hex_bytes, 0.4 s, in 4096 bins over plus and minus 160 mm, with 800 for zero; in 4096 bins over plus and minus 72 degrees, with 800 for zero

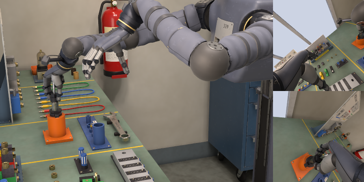R -312 536 1568, 0 100 0, -73 0 68, 25, tips 12 27 124, 24 66 125, 6 68 125, -11 43 56, -22 41 51. L -95 364 1285, 0 100 0, 97 0 25, 96, tips 15 12 123, 21 -106 124, 4 -106 125, -13 -107 122, -28 -104 102. Base. Camera 697, -1 31 95, 100 2 0

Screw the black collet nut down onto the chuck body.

8068017F5800800800B217CA77181B81084D80F80084F80E800800800800800800800800800800800800000800800800800800800800800800800800800800800800800800800
